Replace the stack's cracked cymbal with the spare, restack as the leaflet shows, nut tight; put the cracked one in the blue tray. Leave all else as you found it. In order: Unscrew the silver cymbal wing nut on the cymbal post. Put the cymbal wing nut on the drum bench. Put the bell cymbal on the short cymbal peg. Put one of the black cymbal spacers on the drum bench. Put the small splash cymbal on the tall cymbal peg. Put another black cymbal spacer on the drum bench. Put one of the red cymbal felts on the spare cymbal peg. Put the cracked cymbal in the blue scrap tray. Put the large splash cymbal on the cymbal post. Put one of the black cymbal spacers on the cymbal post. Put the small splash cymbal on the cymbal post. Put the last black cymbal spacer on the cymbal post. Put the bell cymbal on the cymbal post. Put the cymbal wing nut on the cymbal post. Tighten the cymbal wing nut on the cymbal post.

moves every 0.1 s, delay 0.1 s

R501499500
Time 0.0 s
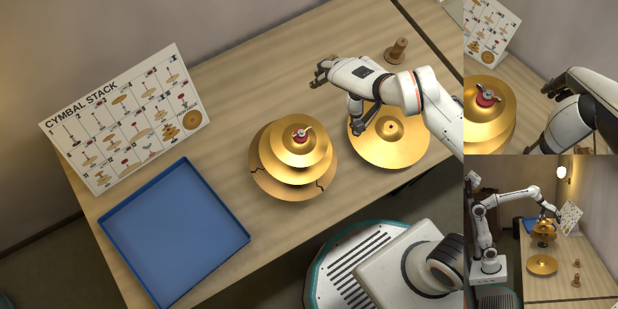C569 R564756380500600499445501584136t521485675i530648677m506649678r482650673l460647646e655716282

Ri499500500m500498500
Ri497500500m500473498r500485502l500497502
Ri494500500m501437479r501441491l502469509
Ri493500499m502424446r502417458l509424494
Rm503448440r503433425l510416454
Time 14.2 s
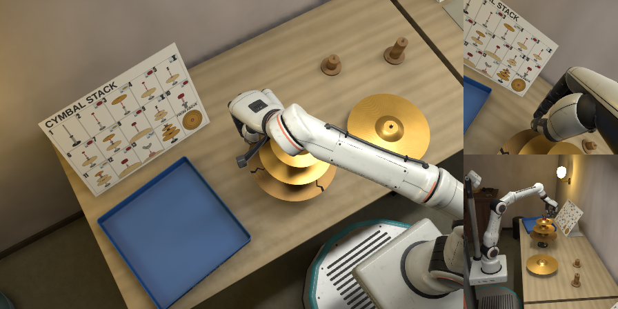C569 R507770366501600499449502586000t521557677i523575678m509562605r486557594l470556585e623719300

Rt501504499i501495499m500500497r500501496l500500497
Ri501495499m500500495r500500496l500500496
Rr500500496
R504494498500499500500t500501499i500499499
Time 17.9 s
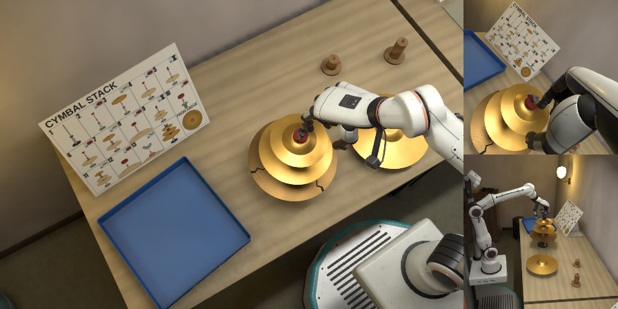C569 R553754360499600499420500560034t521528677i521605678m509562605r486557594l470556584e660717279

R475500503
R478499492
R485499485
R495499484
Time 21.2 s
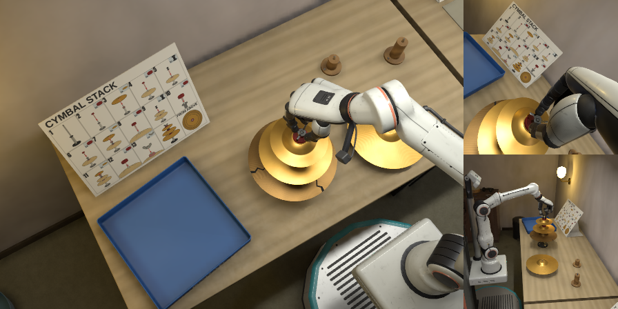C569 R541756362500600499420500560006t522547677i522586679m509562606r486557594l470556584e652715286

Rt501506498i502488497m500500496r500501496l501501497
R502499500t501510497i502486496m500499495r500500496l501501496
R502493500m500500495r500500496
R502488500m500500495r500500496l501501497
R502486500i502488496m500500496r500501496l501501497
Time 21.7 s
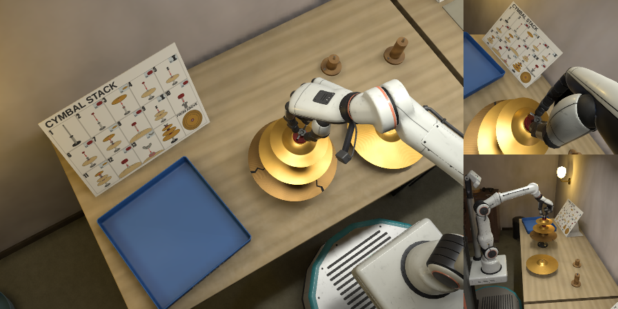C569 R541755363500600499420500560004t522547676i522583679m509561601r486557590l470557581e652715287

R501488499m500500496r500501496l500501497
R501492500i502490497m500500496r500501496l500501497
R501497500m500500496r500501496l500501497
Rm500500496r500501496l500501497
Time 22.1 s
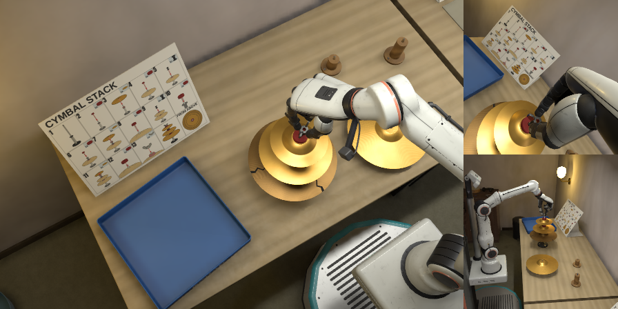C569 R541750362500600499420500560005t522546677i523582678m509562595r486558585l470558577e651715287

Ri501490497m500501496l500501497
R499500500r499502498
R489500498500502500500m500502498
R477501496500506500500
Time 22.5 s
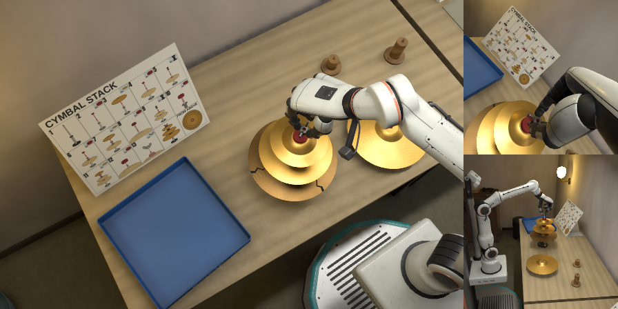C569 R541750362500600499420500560005t522546677i523582678m510563590r486559581l469560573e651715287

R464506495500509500500t501511497r500502499
R455512496500511500500
R453519497500513500500
R456525500500514501500
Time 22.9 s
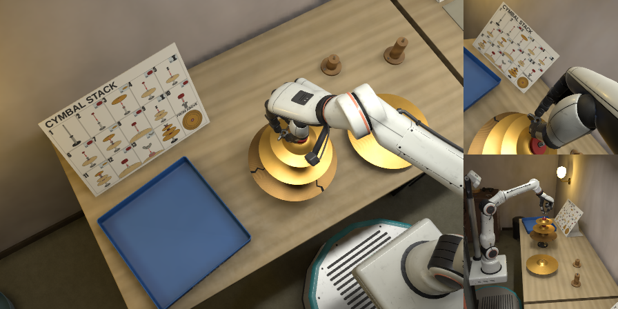C569 R526753361500600499428501570006t522546677i523582678m510564589r486561580l469560573e641715293

R462531503500513501500
R468537506500513501500
R474542508501513501500
R479544510501512501500
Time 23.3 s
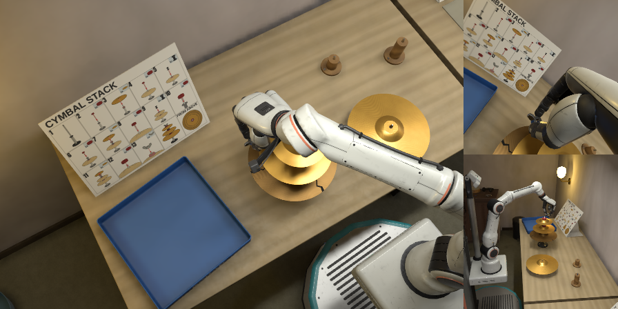C569 R509767362501600499444502583006t522546677i523582678m510564589r486561580l469560573e626718299

R482545511500511501500
R483546512500512501500
R483547511501512500500
R483546511501512500500
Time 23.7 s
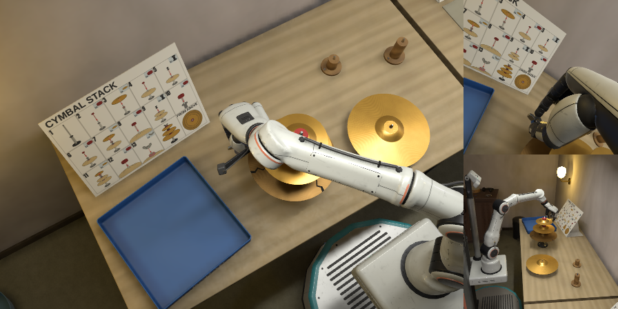C569 R500787367500600498460501592006t522546677i523582678m510564589r486561580l469560573e615722303

R483545511501511501500
R483547512501511501500
R484544511501511501500
R486541509500510500500
